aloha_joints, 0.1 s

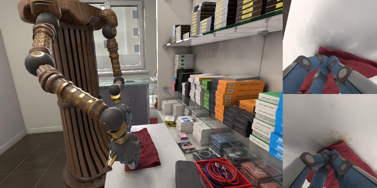R joints 37 59 -97 47 95 -64 -139, 757 -263 805, -7 37 -93, -81 52 27, 3, tips 0 -8 181, 8 2 183, 1 14 184, -12 -2 184. L joints -89 -9 42 104 -8 -76 -12, 510 -51 804, 41 -11 -90, -43 85 -30, 0, tips 0 8 183, 12 -2 180, 1 -11 184, -13 1 182. Torso joints 517. Camera 1159 -672 1273, -61 75 -24, 78 62 -4
[-1.546, -0.163, 0.735, 1.822, -0.132, -1.326, -0.202, 0.00, 0.000, 0.008, 0.183, 0.012, -0.002, 0.180, 0.001, -0.011, 0.184, -0.013, 0.001, 0.182, 0.641, 1.030, -1.698, 0.824, 1.654, -1.113, -2.425, 0.01, 0.000, -0.008, 0.181, 0.008, 0.002, 0.183, 0.001, 0.014, 0.184, -0.012, -0.002, 0.184, 0.517]

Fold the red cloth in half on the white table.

[-1.547, -0.167, 0.728, 1.828, -0.134, -1.332, -0.192, 0.00, 0.000, -0.012, 0.172, -0.010, 0.000, 0.167, 0.000, 0.017, 0.168, 0.011, 0.000, 0.167, 0.633, 1.031, -1.692, 0.808, 1.657, -1.116, -2.434, 0.00, 0.000, 0.008, 0.171, -0.020, 0.000, 0.168, 0.000, -0.015, 0.167, 0.019, 0.000, 0.168, 0.517]
